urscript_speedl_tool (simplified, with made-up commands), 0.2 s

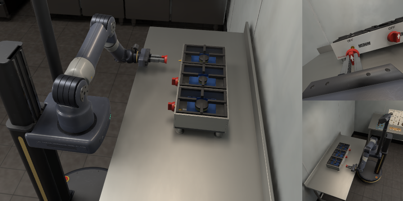R 55 1018 1447, 99 1 -14, -14 0 -99, 12. Base. Camera 1095, 0 67 74, 100 0 0

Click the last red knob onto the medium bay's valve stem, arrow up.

speedl(in_tool([0.001, -0.001, 0.043, 0.00, 0.00, 0.00]), a=5)
rq_move(255)
set_base([0.000, 0.000, 0.00])
